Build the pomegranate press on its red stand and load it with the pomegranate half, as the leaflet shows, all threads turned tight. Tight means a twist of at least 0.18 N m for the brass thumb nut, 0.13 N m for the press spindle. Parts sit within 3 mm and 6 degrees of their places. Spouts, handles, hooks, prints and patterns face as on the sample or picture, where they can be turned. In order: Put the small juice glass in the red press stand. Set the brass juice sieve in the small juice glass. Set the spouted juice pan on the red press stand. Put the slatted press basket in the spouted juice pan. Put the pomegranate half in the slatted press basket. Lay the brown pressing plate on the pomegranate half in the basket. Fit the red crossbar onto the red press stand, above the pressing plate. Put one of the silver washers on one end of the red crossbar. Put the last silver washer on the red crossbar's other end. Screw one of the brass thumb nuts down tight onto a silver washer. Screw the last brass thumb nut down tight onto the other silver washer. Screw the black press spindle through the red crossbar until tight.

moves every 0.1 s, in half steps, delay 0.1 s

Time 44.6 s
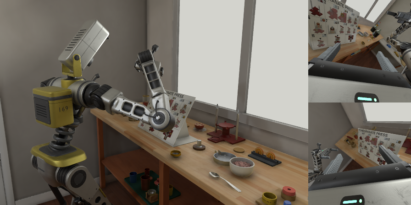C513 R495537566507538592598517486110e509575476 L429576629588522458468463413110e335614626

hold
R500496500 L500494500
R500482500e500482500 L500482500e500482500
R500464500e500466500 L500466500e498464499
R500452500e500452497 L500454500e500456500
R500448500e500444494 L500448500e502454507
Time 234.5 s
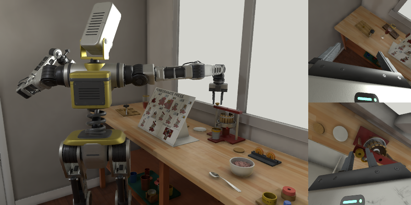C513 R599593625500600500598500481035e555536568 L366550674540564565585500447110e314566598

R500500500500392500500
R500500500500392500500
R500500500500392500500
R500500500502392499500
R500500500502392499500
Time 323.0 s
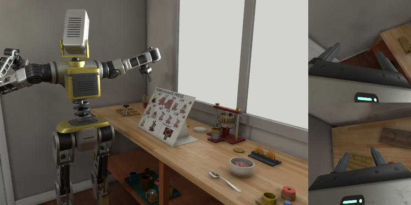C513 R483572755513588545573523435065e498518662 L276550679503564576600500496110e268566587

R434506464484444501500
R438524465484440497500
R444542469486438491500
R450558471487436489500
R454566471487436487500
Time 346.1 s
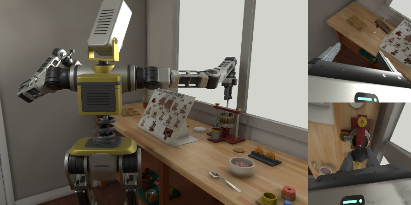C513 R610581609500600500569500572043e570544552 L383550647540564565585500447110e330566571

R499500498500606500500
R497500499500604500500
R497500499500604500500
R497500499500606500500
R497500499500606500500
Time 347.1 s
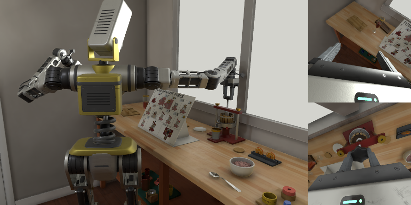C513 R611582609500600500536500407043e570545552 L383550647540564565585501447110e330566571

R496500500500604500500
R496500500500604500500
R496500502500606500500
R496500502500606500500
R496500502500606500500
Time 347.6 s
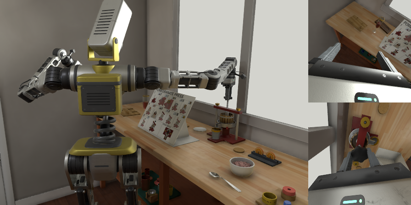C513 R611582609500600500440500420043e570545552 L383550647540564565585501447110e330566571

R496500502500606500500
R496500502500604500500
R496500502500604500500
R497500504500590500500
R497498504500548500500
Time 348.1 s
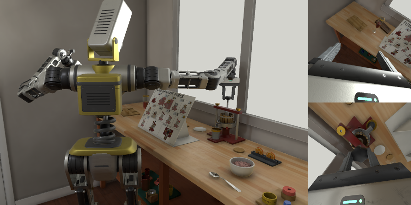C513 R610582609500600500400500507043e570545552 L383550647540564565585501447110e330566571

hold
hold
R500500500500500500500
hold
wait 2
R499500503500500500515
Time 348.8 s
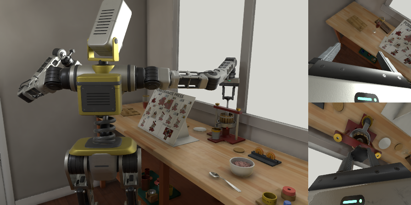C513 R610582609500600500404500529043e570545552 L383550647540564565585500447110e330566571

hold
R500500500
hold
R499500498500498500500
R500500500500470500500
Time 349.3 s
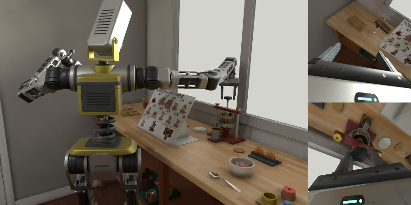C513 R610582609500600500404500529058e570545552 L383550647540564565585500447110e330566571

R501498502500428500500
R499498503500402500500
R498500501500396500500
R500500500500394500500
R500500500500394500500
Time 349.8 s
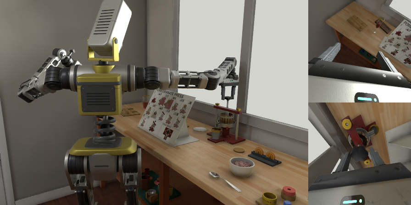C513 R610582609500600500411500455058e570545552 L383550647540564565585500447110e330566571

R500500500500394500500
R500500500500394500500
R500500500500396500500
R500500500500396500500
R502500499502394499500
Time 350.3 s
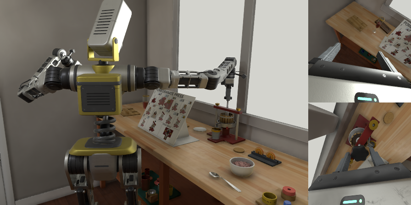C513 R610582609500600500490500400058e570545552 L383550647540564565585500447110e330566571

R502500499502394499500
R500500500500394500500
R498500501500394500500
R498500501500394500500
R500500500500394500500
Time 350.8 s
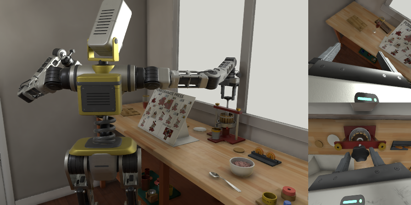C513 R610582609500600500579500439058e570544552 L383550647540564565585500447110e330566571

R500500500500394500500
R500500500500394500500
R500500500500394500500
R500500500500394500500
R501500502500394500500
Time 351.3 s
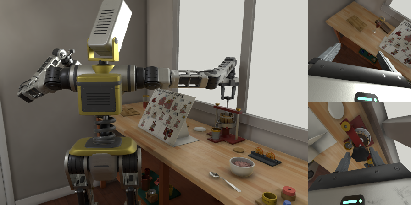C513 R610582609500600500594500534058e570544552 L383550647540564565585500447110e330566571

R500500500500394500500
R500500500500394500500
R502500499500396500500
R500500500500396500500
R500500500500394500500
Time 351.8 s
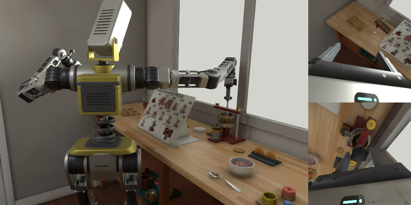C513 R610582609500600500522500598058e570544552 L383550647540564565585500447110e330566571

R500500500500422500500
R500500500500466500500
R500500500500492500500
hold
R500500500500500500474
